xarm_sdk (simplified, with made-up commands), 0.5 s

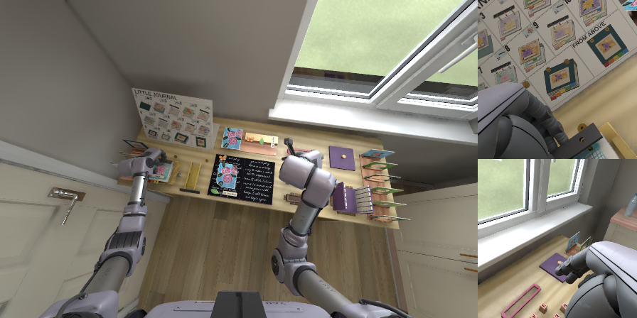R 455 -232 1152, 42 8 -90, 18 -98 0, 96, tips 15 -12 123, 26 105 124, 5 106 125, -16 106 122, -40 102 103. L 535 430 887, 3 -1 -100, -99 16 -3, 15, tips 15 -31 124, 22 -61 126, 5 -61 125, -12 -43 56, -28 -40 51. Base. Camera 216 0 1722, 37 0 -93, 1 -100 0
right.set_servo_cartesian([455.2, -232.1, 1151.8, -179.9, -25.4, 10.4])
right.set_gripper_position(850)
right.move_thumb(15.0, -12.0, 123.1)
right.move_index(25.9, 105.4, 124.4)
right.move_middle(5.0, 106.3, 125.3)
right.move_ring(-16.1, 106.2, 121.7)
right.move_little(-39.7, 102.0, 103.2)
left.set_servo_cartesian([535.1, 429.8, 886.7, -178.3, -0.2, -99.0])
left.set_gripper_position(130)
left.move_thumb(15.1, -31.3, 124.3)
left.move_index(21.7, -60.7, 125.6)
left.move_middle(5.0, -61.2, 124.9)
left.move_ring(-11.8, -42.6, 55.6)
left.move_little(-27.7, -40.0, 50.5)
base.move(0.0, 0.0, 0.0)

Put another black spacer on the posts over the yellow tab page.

right.set_servo_cartesian([455.2, -232.0, 1151.8, -179.9, -25.4, 10.4])
left.set_servo_cartesian([534.9, 430.2, 876.3, -178.3, -0.2, -99.1])
left.set_gripper_position(2)
left.move_thumb(15.8, -41.7, 121.2)
left.move_index(20.7, -54.4, 123.7)
left.move_middle(5.0, -56.8, 123.7)
left.move_ring(-11.6, -42.3, 55.9)
left.move_little(-27.4, -39.7, 50.7)
base.move(0.0, 0.1, 0.0)
